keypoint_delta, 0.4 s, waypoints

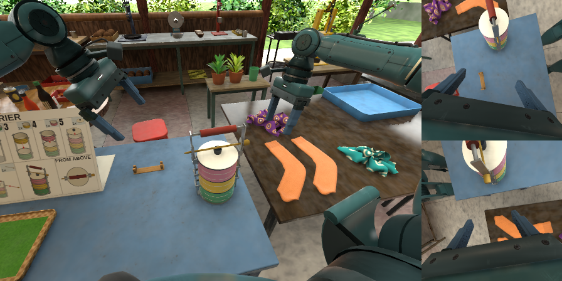R 198 303 441, -18 96 -20, -25 15 96, 84. L -197 237 372, 38 91 16, -18 24 -95, 109. Base. Head -26 40. Camera 1384, 0 64 77, 100 0 0

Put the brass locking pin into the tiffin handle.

R538470510507496475495504525 L501500500500500500498499501 B500500500 E501500
